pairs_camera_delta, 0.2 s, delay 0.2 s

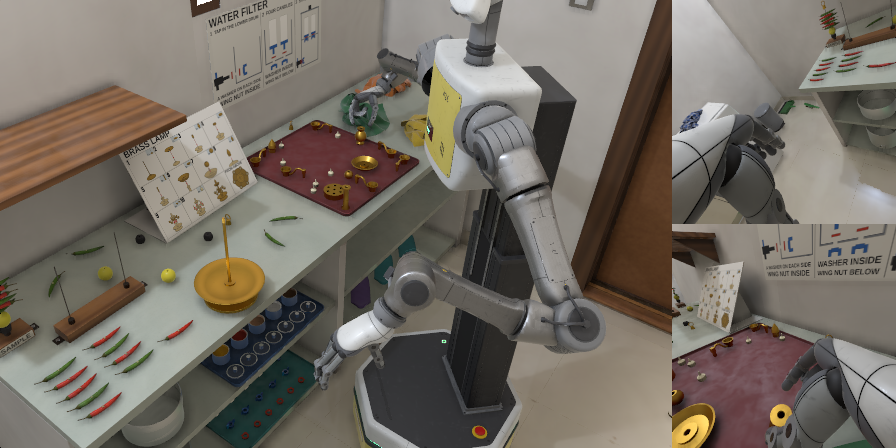R 97 -386 2353, -12 99 -5, -99 -11 11, 31, tips 13 18 134, 16 84 135, 7 47 80, -11 44 71. L 29 283 1235, -3 80 60, 95 -17 27, 104, tips 9 10 133, 25 -112 135, 7 -113 135, -11 -113 131. Base. Camera 1189, 2 -80 -60

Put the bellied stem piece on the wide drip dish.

R: position x=-1 y=+10 z=+8 rotation rx=+0.1 ry=+0.0 rz=-0.1 grip=-8 thumb thumb_x=+1 thumb_y=+6 thumb_z=+0 index index_x=+0 index_y=-5 index_z=+0 middle middle_x=+0 middle_y=+0 middle_z=+0 ring ring_x=+0 ring_y=+0 ring_z=+0 | L: position x=+0 y=+0 z=+0 | base forward=+0 left=+0 turn_left=+0.0
